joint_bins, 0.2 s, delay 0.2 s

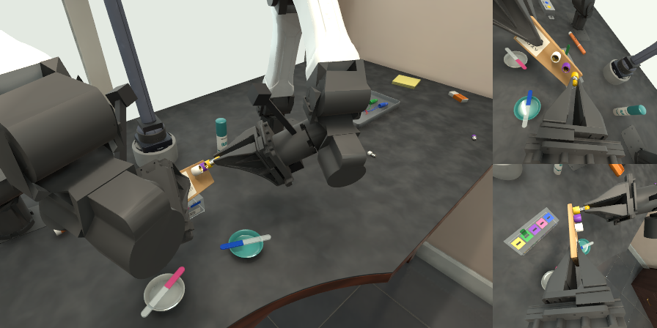R joints 24 17 94 69 46 45, 291 -42 154, -29 64 -71, 45 75 49, 8. L joints 22 14 114 68 31 80, 252 43 140, -45 -75 -49, -89 44 13, 9. Camera 623 -146 447, -66 43 -61, 54 84 0

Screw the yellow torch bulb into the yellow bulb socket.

128 128 128 128 128 128 0 132 135 111 131 127 48 18
